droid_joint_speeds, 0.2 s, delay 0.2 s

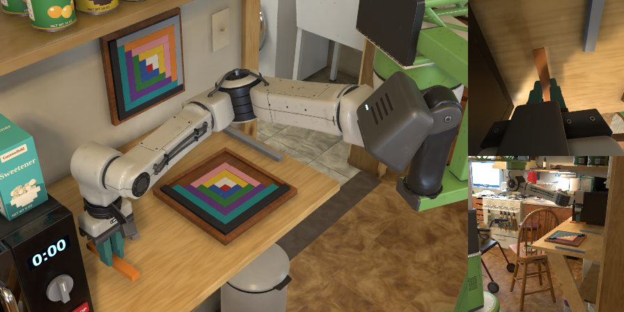R joints 67 76 -94 105 75 -90 98, 829 -188 1054, 1 0 -100, -86 -51 -1, 19. Torso joints 575. Base. Camera 878 679 1921, -27 -75 -60, -94 34 0

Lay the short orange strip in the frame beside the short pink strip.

[0.81, -0.08, 0.00, 0.61, -0.03, -0.02, -0.17, 1.00, 0.000, 0.000, 0.000, 0.00]
